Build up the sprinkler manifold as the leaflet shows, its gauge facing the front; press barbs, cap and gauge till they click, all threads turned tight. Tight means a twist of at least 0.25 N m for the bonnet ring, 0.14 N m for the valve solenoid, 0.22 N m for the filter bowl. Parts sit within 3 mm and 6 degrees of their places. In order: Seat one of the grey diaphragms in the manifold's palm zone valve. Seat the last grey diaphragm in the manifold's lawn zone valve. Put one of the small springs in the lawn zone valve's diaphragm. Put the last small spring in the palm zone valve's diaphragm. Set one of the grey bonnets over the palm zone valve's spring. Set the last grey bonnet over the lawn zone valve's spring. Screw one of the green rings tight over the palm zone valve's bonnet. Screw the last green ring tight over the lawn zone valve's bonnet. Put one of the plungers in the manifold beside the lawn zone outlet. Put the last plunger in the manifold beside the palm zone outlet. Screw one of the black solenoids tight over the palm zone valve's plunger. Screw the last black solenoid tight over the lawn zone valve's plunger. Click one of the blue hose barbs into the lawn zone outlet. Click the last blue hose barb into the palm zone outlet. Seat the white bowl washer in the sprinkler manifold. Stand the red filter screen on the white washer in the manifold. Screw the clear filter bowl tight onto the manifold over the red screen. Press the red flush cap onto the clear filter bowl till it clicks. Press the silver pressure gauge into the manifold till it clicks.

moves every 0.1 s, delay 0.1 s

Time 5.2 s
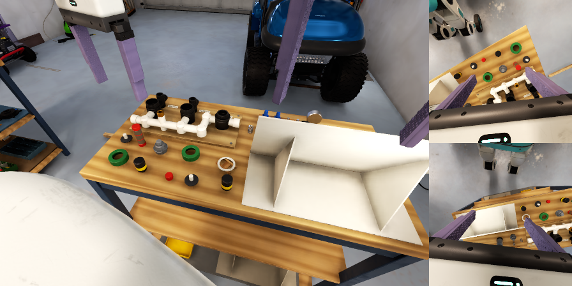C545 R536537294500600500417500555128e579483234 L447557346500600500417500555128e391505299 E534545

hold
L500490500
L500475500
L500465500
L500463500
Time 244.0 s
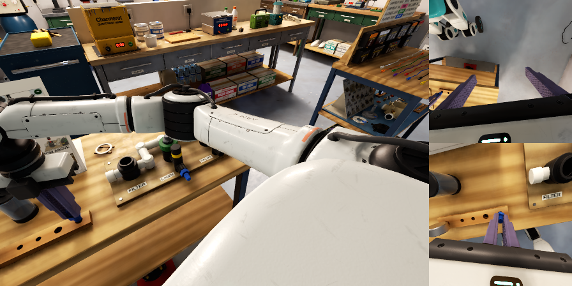C542 R415610307500600500597500524011e488551324 L377542186500600500436500423128e422496130 E450542

R512480525
R515477531
R517475534
R518475536
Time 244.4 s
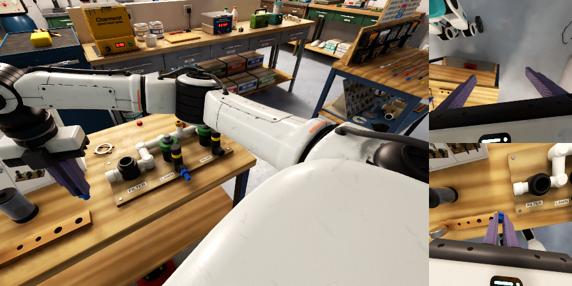C542 R420601317499600500597501524011e492546329 L377542186500600500436500423128e422496130 E450542

R518475537500500499500
R518475537
R518475537
R517476536
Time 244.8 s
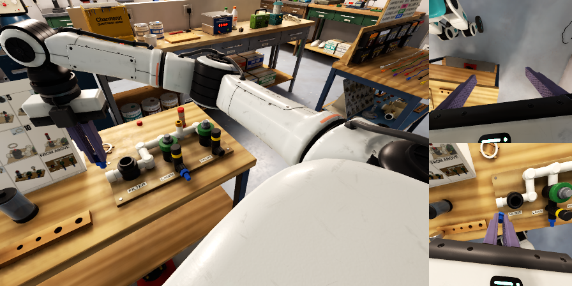C542 R429588336500600500597500524011e502540336 L377542186500600500436500423128e422496130 E450542

R516476534
R514479530
R511484523e506488503
R507490515e506489502
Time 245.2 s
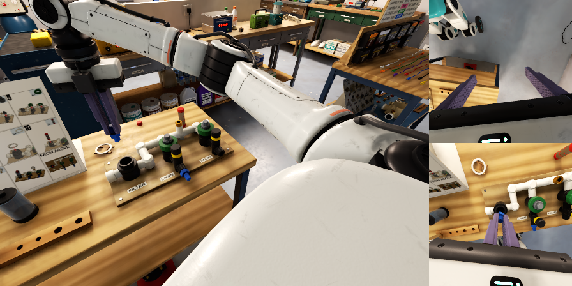C542 R435579349500600500597500524011e506534338 L377542186500600500436500423128e422496130 E450542

R503496506e503495501
hold
hold
hold
B499500495
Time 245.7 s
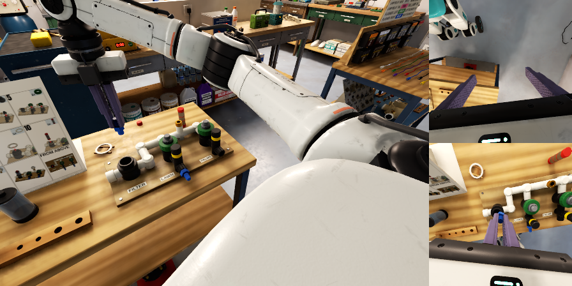C542 R436578351500600500597500524011e506533338 L377542186500600500436500423128e422496130 E450542

B499500481
B500500463
R501500502 L500500502 B501500451
B500500450
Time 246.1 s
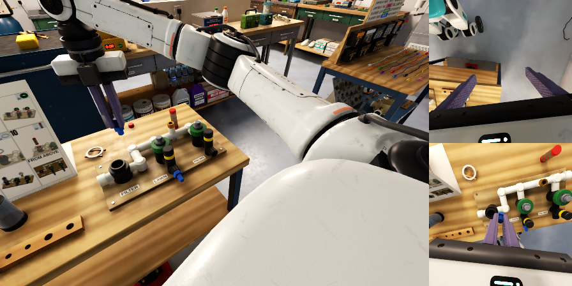C542 R436578351500600500597500524011e506533339 L377542186500600501436501423128e422496130 E450542

B500500459
B500500476
B498500488
R498500498 L500500498 B491500483
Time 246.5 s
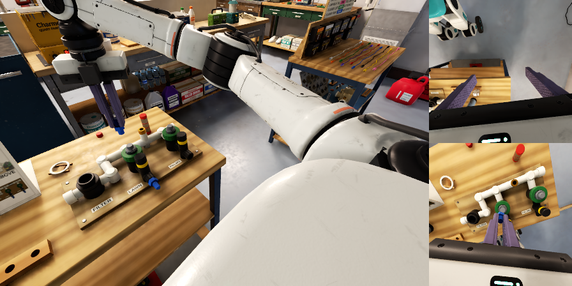C542 R436578351500600500597500524011e506533338 L377542186500600500436500423128e422496130 E450542

R500499499 L501499499 B483501466
L502499501 B476501451
R503499501 B474501446
B477501451
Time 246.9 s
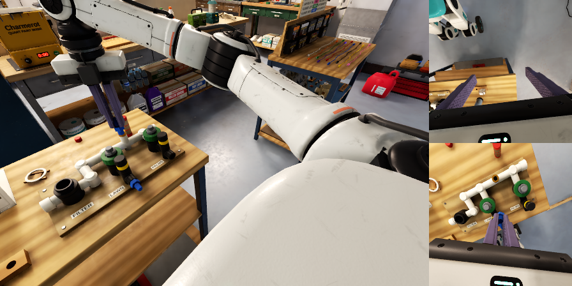C542 R436578351500600500597500524011e510533338 L377542186500600500436500423128e421496131 E450542

B484501464
R498501500 B492500482
R498501500 L498501499
R498501500 L499500499
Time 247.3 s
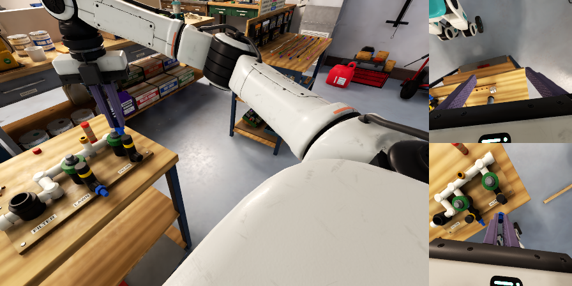C542 R436578351500600500597501524011e506533339 L377542186500600500436500423128e422496130 E450542

hold
hold
hold
hold
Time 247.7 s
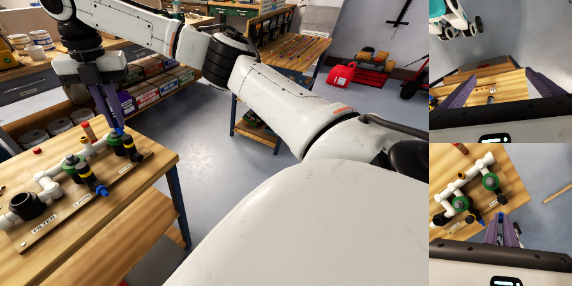C542 R436578351500600500597500524011e506533338 L377542186500600500436500423128e422496130 E450542

hold
R503501516506502501500
R507503532513504502500
R512507543518503505500
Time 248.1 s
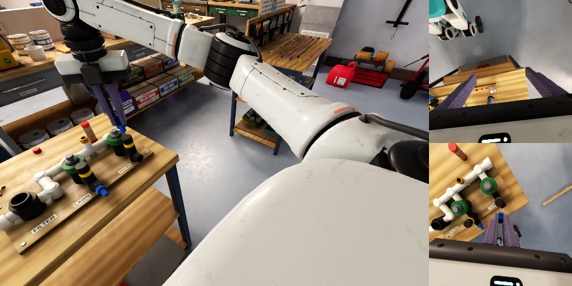C542 R436579356499600506598499521011e507533339 L377542186500600500436500423128e422496130 E450542

R516511549521502508500
R522513550524499511500
R526513545527496512500
R528510533530494513500
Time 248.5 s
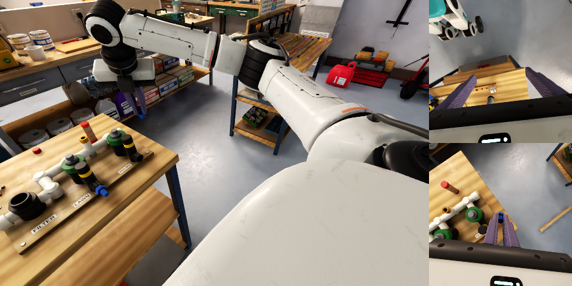C542 R445584377486591540597506522011e524537345 L377542186500600500436501423128e422496130 E450542

R527505520531491513500
R523499504531488513500
R518494488530486512500
R510492472528484512500
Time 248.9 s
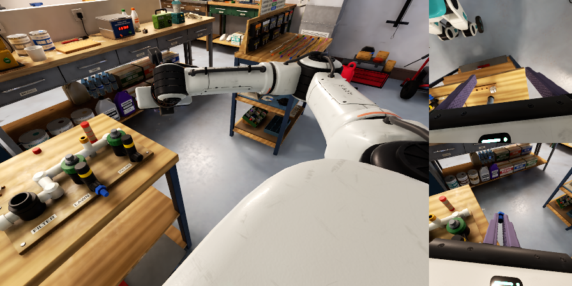C542 R456585383462558572591511540011e553545347 L377542186500600500436501423128e422496130 E450542

R503491461526483512500
R499493453523482512500
R496496448520481511500e516508493
R495502448516482510500
